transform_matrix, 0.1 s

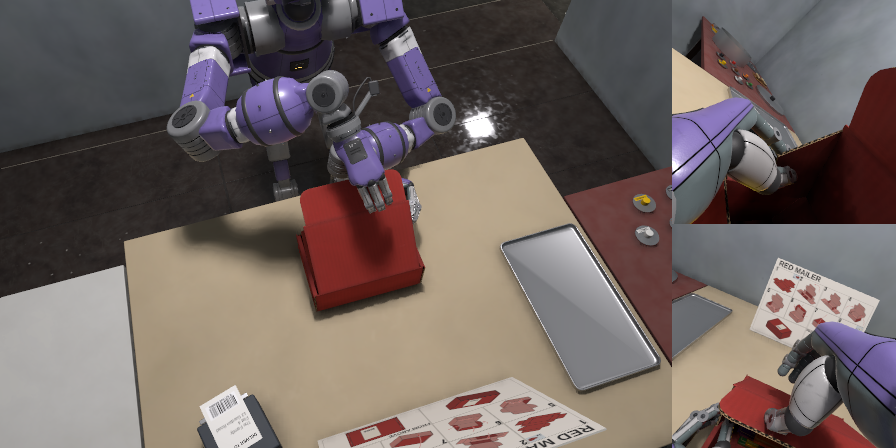R 588 41 1046, 8 27 -96, 100 2 9, 42, tips 16 20 124, 21 77 126, 4 77 125, -13 78 122. L 598 108 916, 99 -8 -9, -8 -100 -5, 0, tips 15 -39 124, 22 -51 125, 4 -52 125, -11 -48 120. Base. Camera 1133 -187 1889, -50 13 -86, 27 96 -2
right matrix: -0.042 0.996 0.078 0.588 0.964 0.019 0.266 0.041 0.264 0.086 -0.961 1.046; gripper: 0.042; thumb: 0.016 0.020 0.124; index: 0.021 0.077 0.126; middle: 0.004 0.077 0.125; ring: -0.013 0.078 0.122
left matrix: 0.090 -0.082 0.993 0.598 -0.062 -0.995 -0.077 0.108 0.994 -0.054 -0.095 0.916; gripper: 0.000; thumb: 0.015 -0.039 0.124; index: 0.022 -0.051 0.125; middle: 0.004 -0.052 0.125; ring: -0.011 -0.048 0.120
base: 0.000 0.000 0.000

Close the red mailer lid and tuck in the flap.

right matrix: -0.048 0.996 0.080 0.574 0.964 0.026 0.265 0.041 0.262 0.090 -0.961 1.020; gripper: 0.045; thumb: 0.014 0.016 0.125; index: 0.021 0.076 0.126
left matrix: 0.087 -0.081 0.993 0.598 -0.060 -0.995 -0.076 0.109 0.994 -0.053 -0.091 0.918; thumb: 0.010 -0.061 0.115; index: 0.020 -0.037 0.119; middle: 0.004 -0.047 0.123; ring: -0.011 -0.044 0.118
